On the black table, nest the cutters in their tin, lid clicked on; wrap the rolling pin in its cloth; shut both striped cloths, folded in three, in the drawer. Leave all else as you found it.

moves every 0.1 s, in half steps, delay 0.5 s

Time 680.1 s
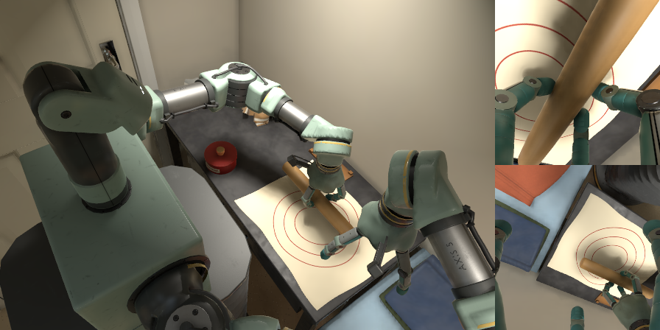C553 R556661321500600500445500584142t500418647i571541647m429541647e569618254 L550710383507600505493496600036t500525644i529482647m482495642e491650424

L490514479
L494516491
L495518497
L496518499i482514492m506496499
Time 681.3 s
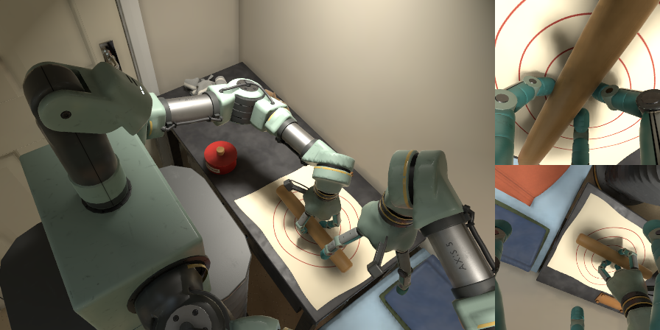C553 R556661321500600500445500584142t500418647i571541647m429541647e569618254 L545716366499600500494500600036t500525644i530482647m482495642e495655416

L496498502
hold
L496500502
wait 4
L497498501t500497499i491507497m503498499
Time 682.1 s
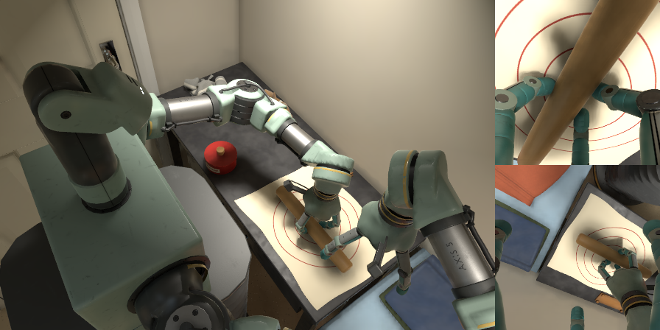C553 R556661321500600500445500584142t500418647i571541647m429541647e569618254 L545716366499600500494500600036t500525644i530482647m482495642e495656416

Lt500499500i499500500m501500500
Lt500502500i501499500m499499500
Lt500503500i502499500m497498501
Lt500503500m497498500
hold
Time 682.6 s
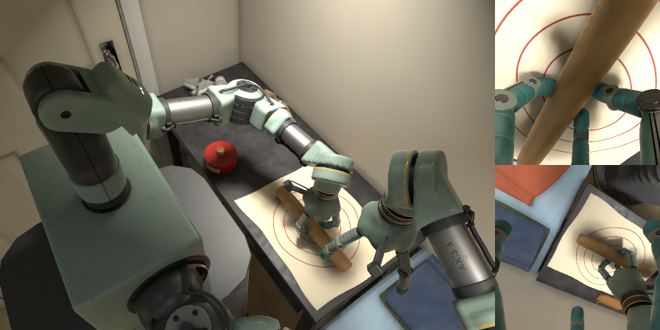C553 R556661321500600500445500584142t500418647i571541647m429541647e569618254 L545717366500600500494500600036t500525644i530482647m482495642e495656416

hold
hold
Lt500504501i502499499m493494502
Lt500506501i502500499m491491503
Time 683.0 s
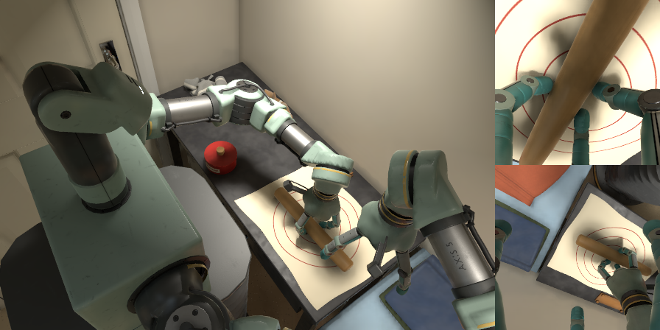C553 R556661321500600500445500584142t500418647i571541647m429541647e569618254 L545717366500600500494500600041t500527644i532480648m481495643e495656416

Lt500506501i501500499m492491503
Lt500504501i498502499m495494502
Lt500505501i500501500m495495501
hold
hold
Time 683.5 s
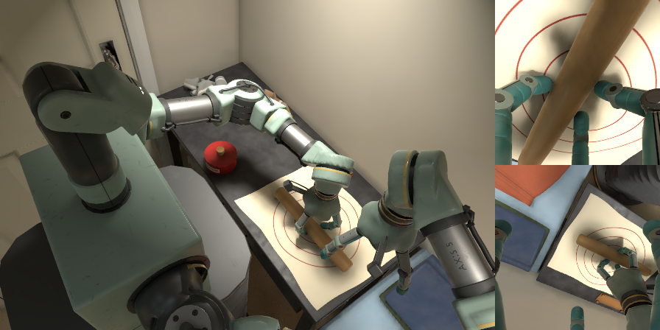C553 R556661321500600500445500584142t500418647i571541647m429541647e569618254 L545717366499600500494500600047t500530645i533480647m476491643e495656416

hold
Lt500504500i502498500m496498501
hold
hold
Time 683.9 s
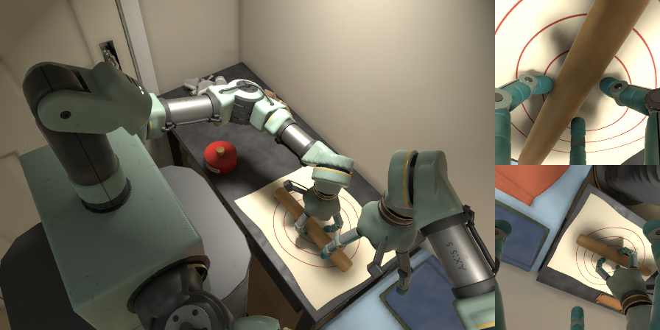C553 R556661321500600500445500584142t500418647i571541647m429541647e569618254 L545717366499600500494500600058t500537646i533481646m469483646e495656416

Lm499499500
Lt500503500i503498500m497498500
Lm498498500
hold
hold
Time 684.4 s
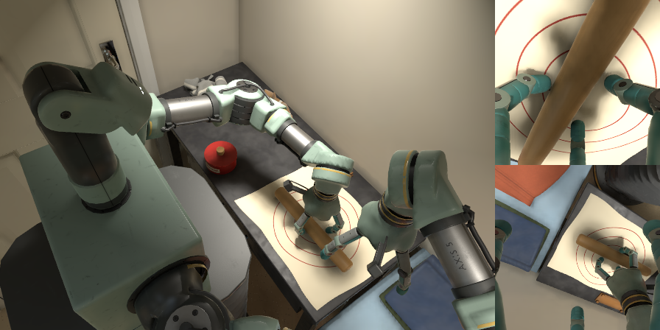C553 R556661321500600500445500584142t500418647i571541647m429541647e569618254 L545717366499600500494500600067t500541646i536479647m464480647e495656416

Lt500503500i503499500m497498500
hold
Li502499500
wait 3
R494498501500498500500t500501500i499500500m501500500 L497490501
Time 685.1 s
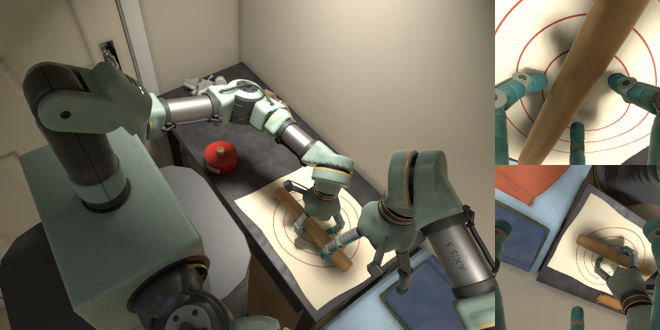C553 R556661321500600500445500584142t500418647i571541647m429541647e569618254 L545717366499600500494500600074t500545646i539477647m461477647e495656416

R493500503500496500500t500503500i498499500m502499500 L497482501
R491504503500490500500t500506502i492495503m508495503 L497468501
R486508503500486500500t500503500i498499500m502499500 L496458502
R483512503500482500500t500504501i494497502m506497502 L493448503500502500500
R482514505500480500500t500512503i484491504m516491504 L489446505500506500500i499500500
R481514507500478500500t500502499i499499498m501499498 L479450510500514500500t500496500i494503499m506503499
R481514507500478500500t500500498i503501497m497501497 L464460515500524500500t500497500i497502500m503502500
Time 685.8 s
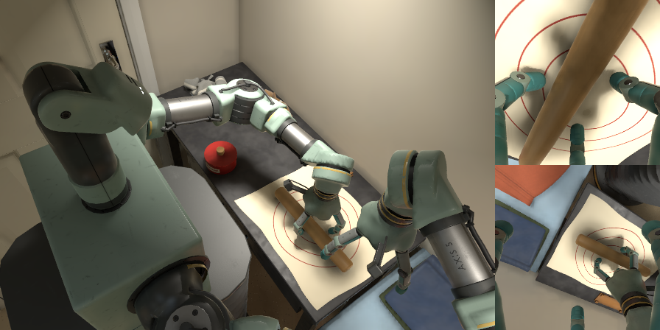C553 R556661321500600500444500583142t500420647i569540647m431540647e569618254 L545716366499600500494500600077t500547646i540477647m460476647e495656416

R479514506500478500500t500498497i506503496m494503496 L450470522500534500500t500496500i495503500m505503500
R479514506500478500500t500502499i500500498m500500498 L439480527500542500500t500490499i488507498m512507498
R479514506500478500500t500504500i497498500m503498500 L431484531500546500500t500499500i499501500m501501500
R479514506500476500500t500506501i494497501m506497501 L430488533500548500500t500493499i492505498m508505498
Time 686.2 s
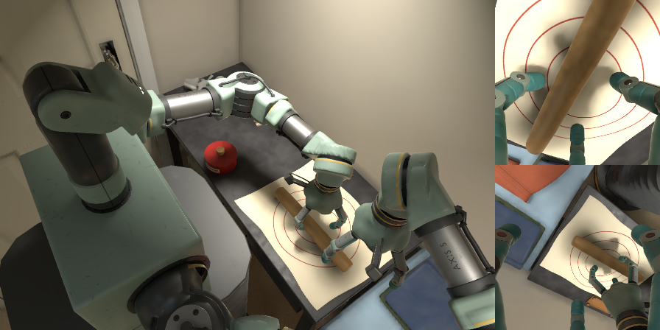C553 R554663321499600500437500578120t500430649i558534650m442534650e569619255 L544709367500600500496500600077t500547646i540477647m460476647e496651417

R479516506500476500500t500516501i482490502m518490502 L429488532500550500500t500499501i502499501m498499501
R481518504500476500500t500502500i496498500m504498500 L430490530499550502500t500496499i495503499m506503499
R481522504501474498500t500499499i499500499m501500499 L430494526499550502500t500499501i501499501m499500501
R482524505501472498500t500496499i502501498m498501498 L432500520499550502500t500497499i496502499m505503499
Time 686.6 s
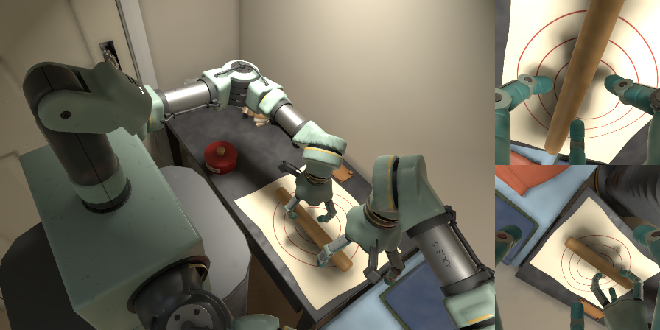C553 R551665322499600500428500570126t500429647i561535647m439535647e570620256 L537704370500600500513500599058t500539646i531482646m469482646e493647423

R482528505500470500500t500501499 L436512510500550500500t500490498i489506497m511507497
R481530504500468500500t500505500i497498500m503498500 L438524500500548500500t500496501i497501501m503501501
R481532504500468500500t500505500i496498500m504498500 L441532492500548500500
R481532504500468500500t500512500i487492500m513492500 L441536487500548500500t500500501i499501501m501501501
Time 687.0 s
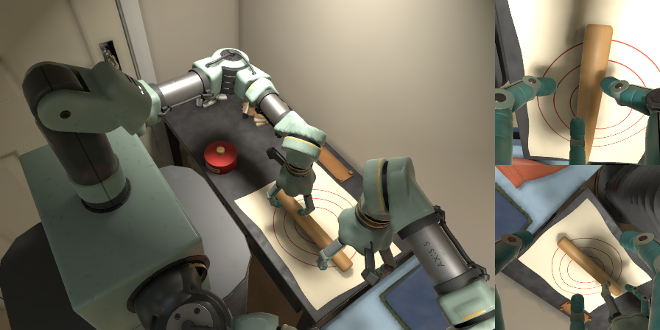C553 R549668323499600500420500560104t500438647i551530648m449530648e570621258 L527703374500600500538500593052t500536646i529484645m471483646e487644430

R481532504500468500500t500504500i497498500m503498500 L445536485500546500500t500491497i489507496m512507496
R481534504500468500500t500502500i498499500m502499500 L447534486500542500500t500498500i499501500m502501500
R481534504500468500500t500499500i501501500m499501500 L457528489500534500500t500494498i495503498m506503498
R479534506500468500500t500502500i497499500m503499500 L467522492500526500500t500502501i505497502m494497502
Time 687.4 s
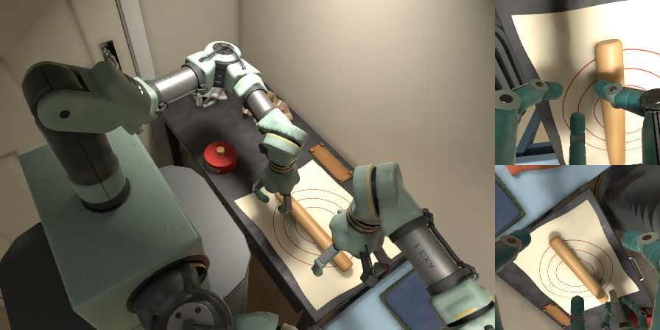C553 R547672324500600500413500549105t500438646i552530646m448530646e571623259 L519704376500600500558500582038t500529645i522487644m478487645e482643436

R481532504500468500500t500504500 L480512494t500501501i504498502
R481532504500466500500t500505500i496497500m504497500
R481532504501466498500t500505500i497498500m503498500
R481534504500468500500t500505500i496497500m504497500
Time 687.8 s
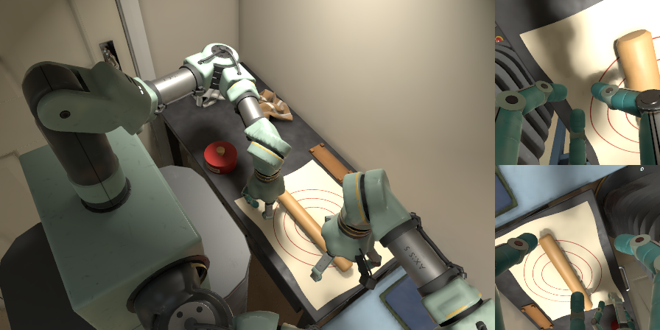C553 R544678324500600500405500531091t500445647i545526647m455526647e571626260 L510711374500600500577500563030t500526645i519489645m482489645e480646437

R479534503500468500500t500505500i496498500m504498500
R481532504500468500500t500505500i496497500m504497500
R481532504500468500500t500505500i496498500m504498500
R481532504500468500500t500505500i496498500m504498500
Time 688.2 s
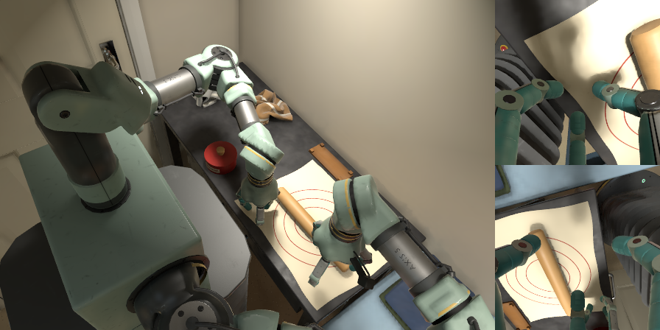C553 R542683325499600500401500517084t500448647i543525647m457525647e571628262 L507713373500600500583500556036t500527646i523487646m478487646e479647437

R481534504500468500500t500505500i496498500m504498500
R483536503501466498500i495497499m504497499
R485540504503466499500t500512497i484491495m516491495
R489544502500466500500t500505500i496498500m504498500
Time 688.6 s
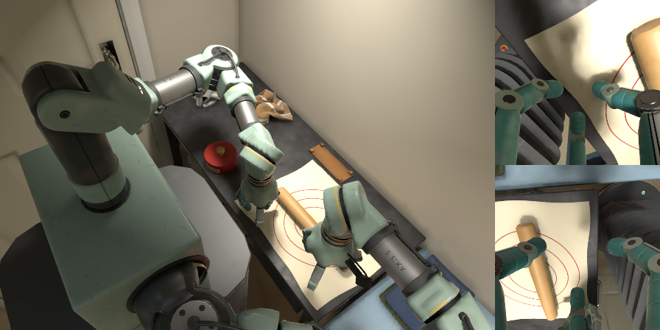C553 R539689326500600500400500498072t500455647i538522647m462522647e572631264 L507713373500600500583500556037t500527646i523487647m477487646e479647437

R491548503500468500500t500504500i499499501m502499501
R493550503500468500500t500503500i497498500m502499500
R493552503500468500500t500502501i499499501m501499501
R494554501500468500500t500504499i495497499m505497499
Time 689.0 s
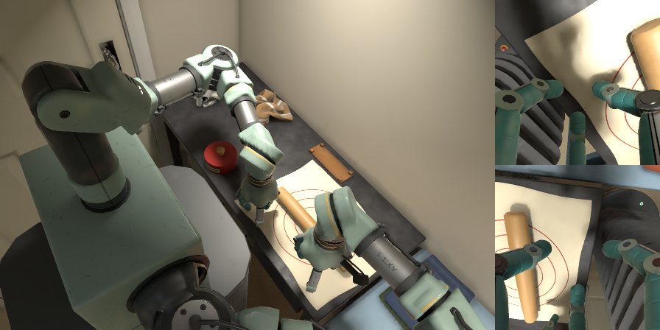C553 R537695326500600500402500481060t500461647i532519646m467519646e572634266 L507713373500600500583500556037t500527646i523487647m477487646e479647437

R496552502500470500500t500512497i486492495m515491495
R496548502501472498500t500502500i500500501m500500501
R496538502501476498500t500505499i494497498m506497498
R497528501501482498500t500497502i506503503m494503503
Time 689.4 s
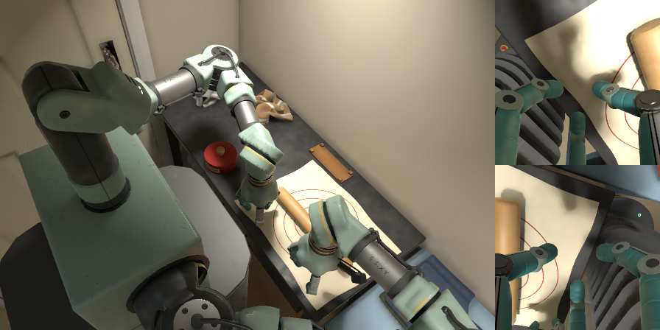C553 R536702327500600500407499464045t500468646i526515645m474515645e572637267 L507713373500600500583500556037t500527646i523487647m477487646e479647437

R497516501
hold
R497500501500498500500i502501501
hold
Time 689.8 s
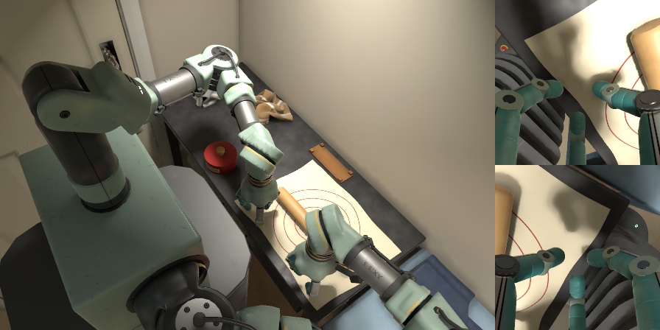C553 R535710327500600500414500450031t500475645i519511645m481511645e571641268 L507713373500600500583500556037t500527646i523487647m477487646e479647437

hold
hold
hold
hold
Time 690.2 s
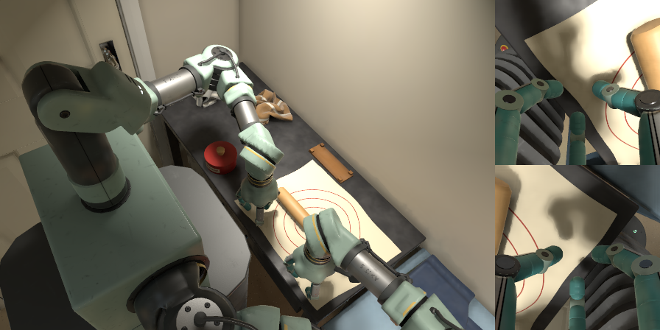C553 R535713327500600500417500444038t500473646i523513646m477513646e571643268 L507713373500600500583500556037t500527646i523487647m477487646e479647437

R497496498
hold
hold
R496496499
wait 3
R497500501 L497502501
R500504500 L499506502
R502508501 L499512502
R503514502e500504500 L502518501
R503518502e500506500 L502520501
R503520502e499508502 L502522501
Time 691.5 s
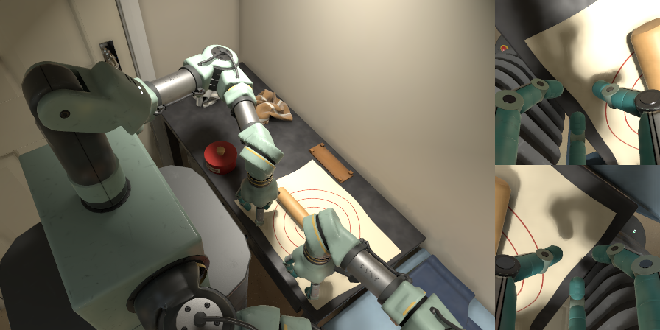C553 R535713327500600500417500444038t500473646i524513647m477513646e571643268 L507713373500600500583500556037t500527646i523487647m477487646e479647437

R503520502 L502520501
R502518501 L499518502
R501516503 L497514501
R499512502 L497510501
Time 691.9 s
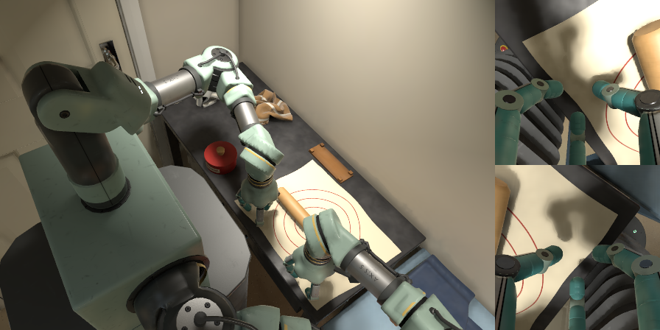C553 R535714327500600500417500444038t500473646i524513647m477513646e571644268 L507714373500600500583500556037t500527646i523487647m477487646e479648437

R497510501 L498508499
R498506499
R498506499 L498504499
hold
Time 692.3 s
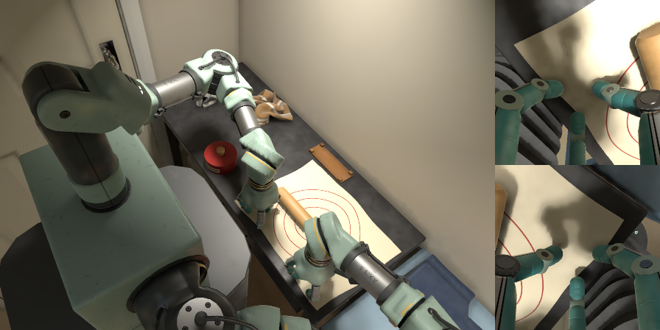C553 R536718328500600500417500444038t500473646i524513647m477513646e571645268 L508718374500600500583500556037t500527646i523487647m477487646e479650436

Ri500501500m500501500
Li500499501
Lm499499501
Rm500501501
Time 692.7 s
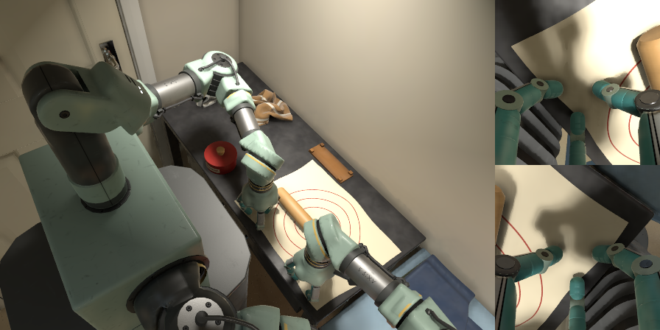C553 R536720328500600500417500444038t500473646i524513647m477513646e571646269 L508720374500600500583500556037t500527646i523487646m477487646e478651436

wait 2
Rt500502499i497499499m503499499 Lt500497499i497502499m503502499
Rt500507498i491495497m509495497 Lt500492497i490505496m510505496
Rt500512496i485492494m515492494 Lt500488495i485509493m516509493
Rt500512496i486492494m515492494 Lt500490496i487507494
Ri492495497m509495497 Lt500496499i494503498m506504498
Rt500501501i499500501m501499501 Lt500510505i512493506m488493506
Rt500498502i504502503m496502503
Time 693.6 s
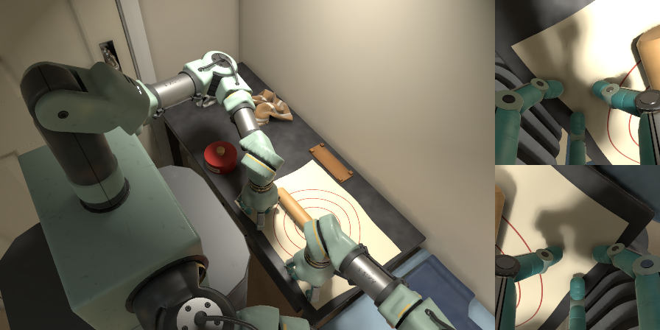C553 R536720328500600500417500444037t500473646i523513646m477513646e571646269 L508720374500600500583500556037t500526646i523487646m477487646e478651436

Rt500497502i504502503 Lt500507503i510495504m491494504
Rt500495502i506503503m494504503 Lt500505502i505497502m494497502
Rt500493502i508505503m492505503 Lt500505502m495497502
Rt500492503i508505503m491505503 Li504497502
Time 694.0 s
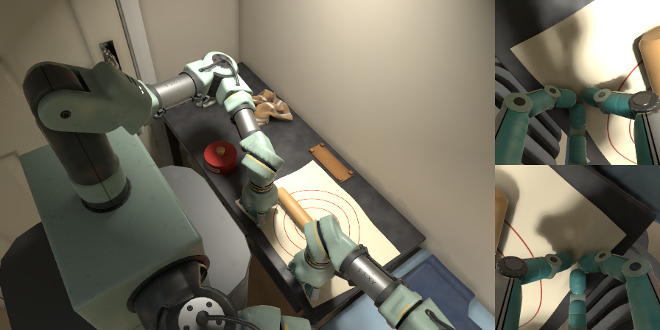C553 R537720328500600500417500444009t500485642i509506641m491506641e571647268 L508721374500600500583500556008t500515642i509495640m491495640e478652436

Rt500492503i507504503m492504503 Lt500505502m495497502
Rt500493502i506503502m492504502 Lt500506502i505497502m494496502
Rt500495502i505502502m494503502 Lt500500501i499500500m501500500
Ri504503502m495503502 Lt500495499i494504498m507504498
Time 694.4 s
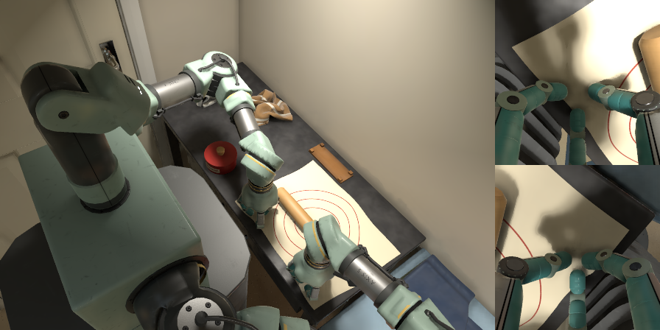C553 R536720328500600500417500444014t500484644i513507644m488507644e571647268 L508720373500600500583500556027t500522645i519489645m482490645e478651436

Ri502501501m497502501 Lt500491496i489507495m512507495
Rt500503499i496498499m504498499 Lt500491496i489506495m511506495
Rt500507497i491495496m509495496 Lt500496499i496502499m505503499
Ri491495496m510494496 Lt500501502i502499502m498499502
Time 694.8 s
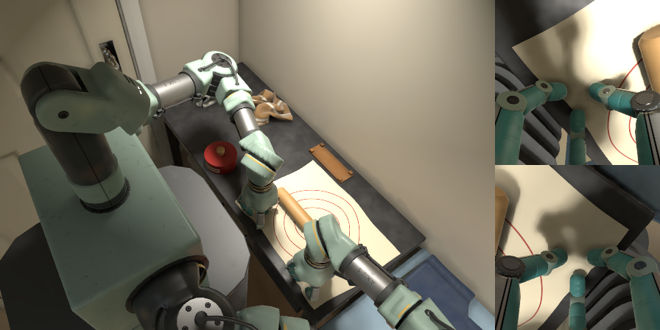C553 R536720328500600500417500444026t500478646i518510646m482510645e571646269 L508720373500600500583500556029t500523646i519489646m481489646e478651436

Rt500509497i489493495m511493495 Li504498503
Ri493496497 Lt500505502i505497502m495497502
Rt500505499i494496498m506497498 Lt500505503i505497503m494497503
Ri498499500m502499500 Lt500505503i505497503m494497503
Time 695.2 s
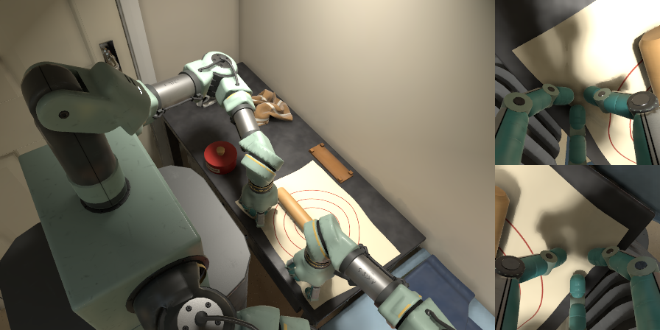C553 R537720328500600500417500444027t500478646i518511646m481511646e571646269 L508720374500600500583500556009t500515643i510494642m490494642e478652436

Rt500500501i499500501m501500501 Lt500504502m496498502
Rt500499501i500501501m499501501 Lt500498500i497502499m503502499
Rt500500501m501500501 Lt500494497i491505496m509505496
Rt500494504i508505505m493505505 Lt500490496i486508493m514508493
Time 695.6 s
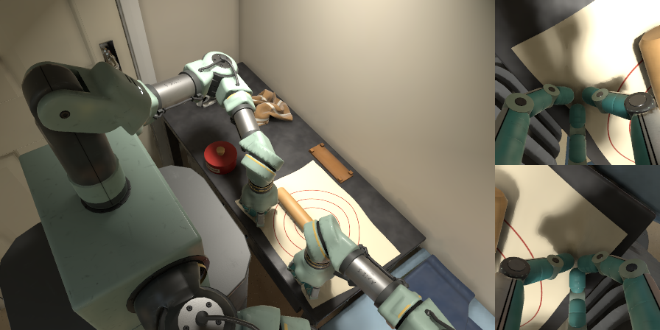C553 R537720328500600500417500444003t500488642i507504641m493504641e571647269 L508720373500600500583500556012t500515644i512493644m489493644e478652436

Rt500494503i506504504 Lt500491496
Rt500499501i499499500m501500500 Lm508504496
Rt500505498i491495496m508495496 Lt500495498
Rt500509496i487493493m513493493 Lt500505504i506496505m494496505
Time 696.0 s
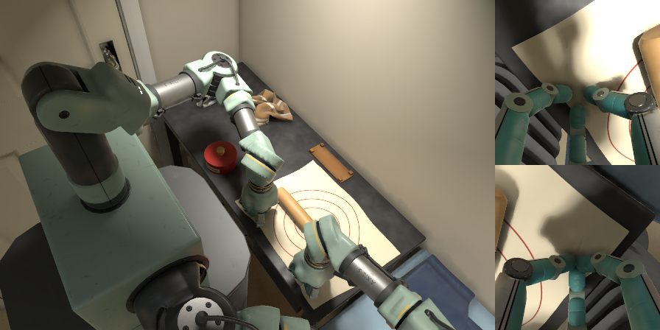C553 R537720328500600500417500444002t500489643i507504642m492504642e571647269 L508720373500600500583500556014t500515645i513493645m487493645e478651436

Rt500509496i489494493m511494493 Lt500503502i502498502m498498502
Rt500506497i492496495m508496495 Lt500498499i495502498m505502498
Rt500504499i494497497m506497497 Lt500494497i490505494m510506494
Rt500506497i491496495m509496495 Lt500493497i489506494m511506494
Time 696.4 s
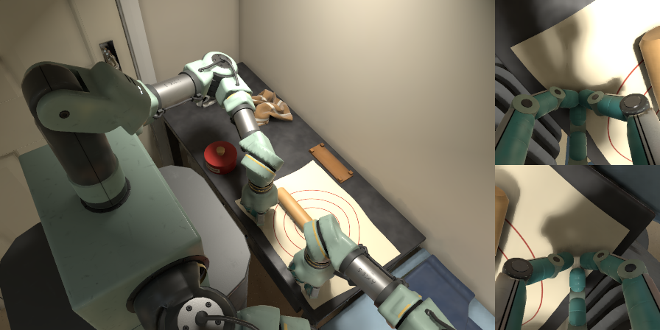C553 R537720328500600500417500444007t500487645i509505645m490506645e571646269 L508720373500600500583500556000t500509643i506497642m494497642e478652436

Ri490495494 Lt500493497m510505494
Rt500507497i489495494m510495494 Li490505494m510505494
Lt500493497
Li489505494
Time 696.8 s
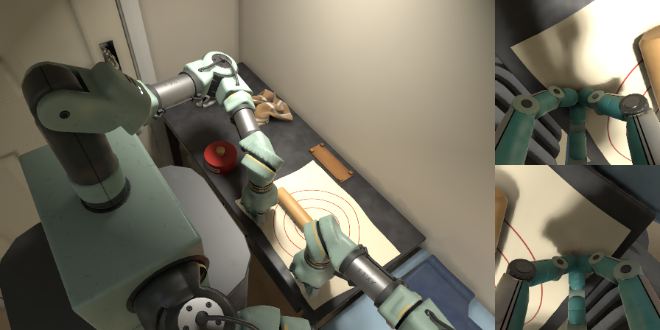C553 R537720328500600500417500444000t500491643i506502643m494503643e571647269 L508720373500600500583500556000t500509644i507496643m494497643e478652436

Rt500507496i489494493
Rm511495494 Lm511506494
Lt500493496i489506493
Lt500492496m511506493
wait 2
R497496501 L497496501
R497492501 L497494501m511506493
R499488502 L499488502
R501482503 L502482501
R501478503 L502476501
R502474501t500498503i502502503m498502503 L502474501
R502474501t500499503i501501503m500501503 L501474503t500500503i500499503m500499503
R502476501t500501502i499500502 L501476503
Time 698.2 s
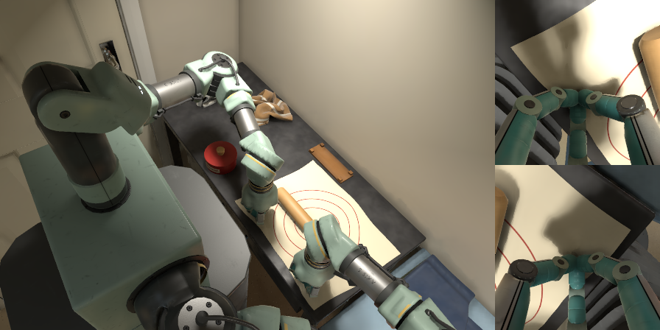C553 R537720328500600500417500444000t500492644i505502643m494503644e571647269 L508720374500600500583500556000t500508644i506497644m495498644e478652436

R501480503t500504501i497499501m503498501 L501480503t500498502i499500502m501500502
R501484503t500505500i496498500m504498500 L499484502t500498499i499500499m502501499
R499488502t500506497i493496496m508496496 Lt500492496i491505495m509505495
Rt500512493i485491490m515491490 Lt500488493i485508491m515509490
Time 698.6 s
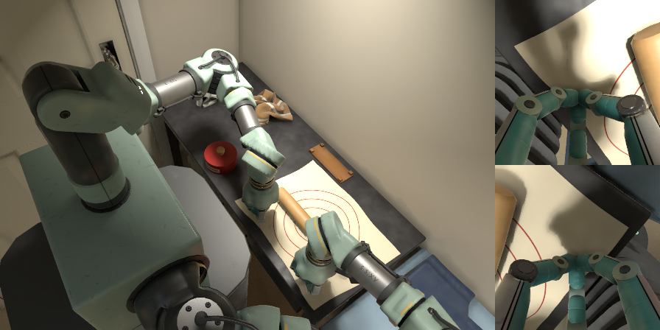C553 R537717328500600500417500444000t500491645i506503644m493503644e571645269 L508717374500600500583500556000t500508644i506497644m494498644e479650437

Rt500516491i481489487m520489487 Lt500486492i482510489m518510488
hold
L498498499i484509489
hold
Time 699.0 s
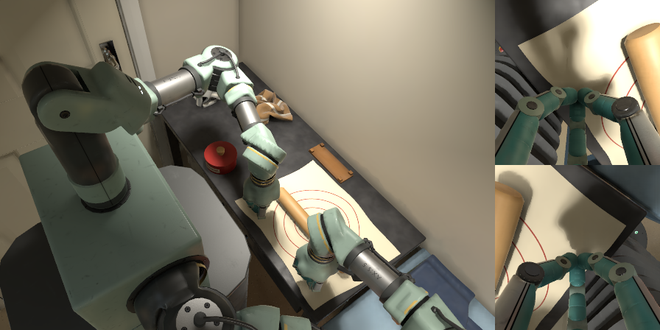C553 R538714328500600500417500444000t500492648i507504648m493504648e571643268 L509714374500600500583500556000t500508647i507496647m493496647e479648437

B499500500
B491500500
B478500500
B467500500
B468500500
B479500500
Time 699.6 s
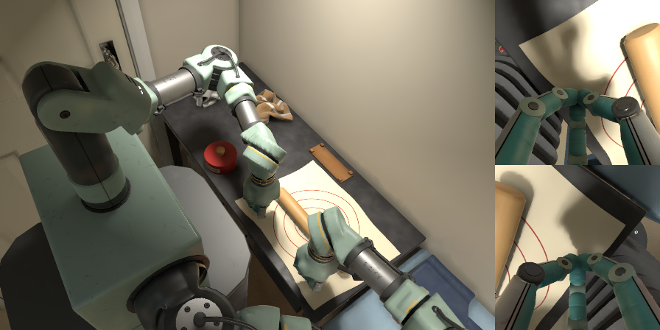C553 R538714328500600500417500444000t500494647i506503647m495503647e571643269 L509714374500600500583500556000t500507646i506497646m495497646e479647437

hold
hold
hold
hold
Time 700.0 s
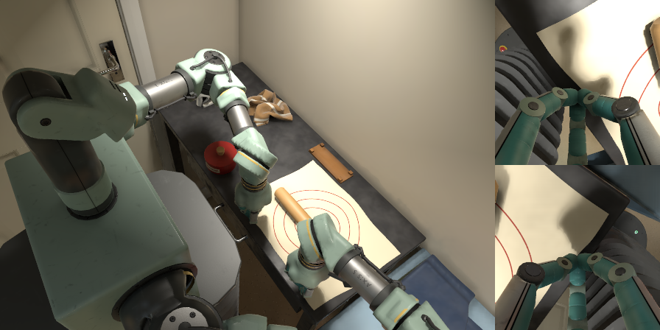C553 R532714325499600500417499444000t500494647i506503647m495503647e565643264 L503714371499600500583501556000t500507646i506497646m495497646e473647433

hold
hold
hold
hold
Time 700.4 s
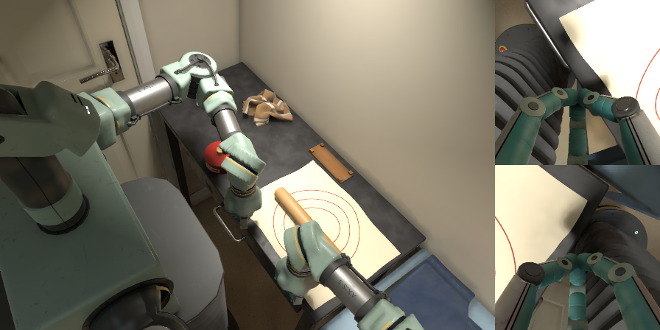C553 R527714322500600500417500444000t500494647i506503647m495503647e560643262 L498714367500600500583500556000t500507646i506497646m495497646e468647430

hold
hold
hold
hold
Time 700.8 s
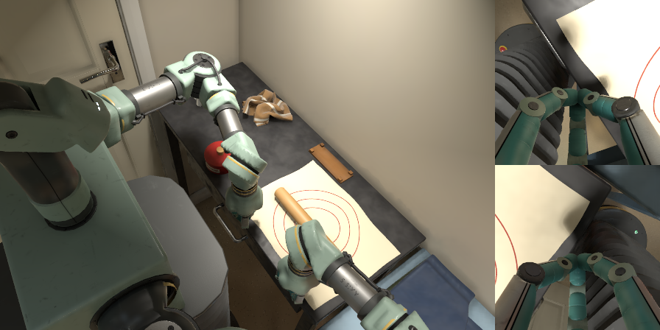C553 R527714321500600500417500444000t500494647i506503647m495503647e561643262 L498714367500600500583500556000t500507646i506497646m495497646e468647430

R496496499500498500500 L496496499500502500500
R498498499500494500500t500512494i485491491m515491490 L497498501500506500500t500489495i487507492m513508492
R500498500499488502500t500508496i489494493m511494493 L498498503499512502500t500493496i491505494m509505494
R500498500501484503500t500502498i496498497m503498497 L498498503497516501500t500499499i498501498m502501498
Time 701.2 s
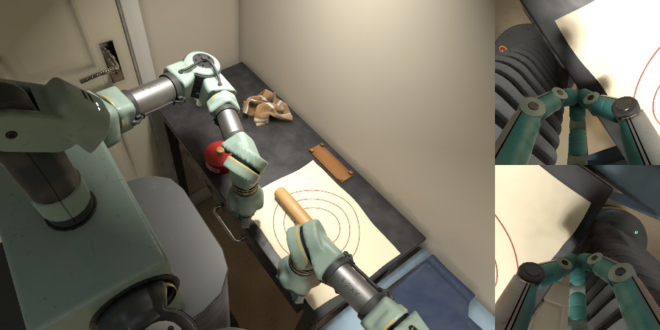C553 R527714322500600500417500444000t500494647i506503647m495503647e561643262 L498714367500600500583500556000t500507646i506497646m495497646e468647430

R500496500501480503500t500493499i505503499m494503499 L497498505497520501500t500506500i506497500m494497500
R500496500501476503500t500498499i502501499m498501499 L497496505497524501500t500504500i504498500m496498500
R500496500501474503500t500492500i508504500m493504500 L497496505497526501500t500508500i507496500m493496500
R500496500501474503500t500496500i504503500m496503500 L497496505497526501500t500504500i504498500m496498500
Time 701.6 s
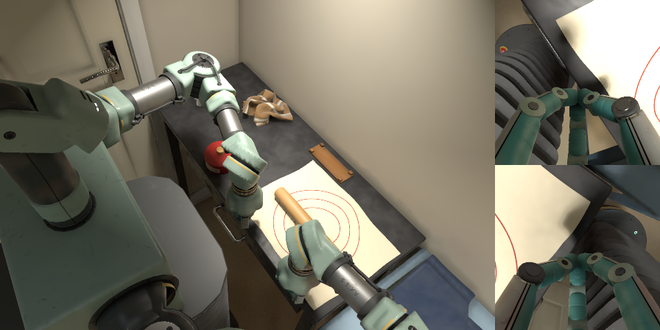C553 R527714321500600500417500444000t500494647i506503647m495503647e561642262 L498714367500600500583500556000t500507646i506497646m494497646e468647430

R500496500499474504500t500492500i508504500m493505500 L496498507496526502500t500507500i506496500m494496500
R500496500499474504500t500497500i503502500m497502500 L496498507496526502500t500504500
R500498500499474504500t500494500i506504500m494503500 L497496505496526502500t500506500i506496500m494496500
R501498498499476502500i504502500 L498496506497526501500m496498500
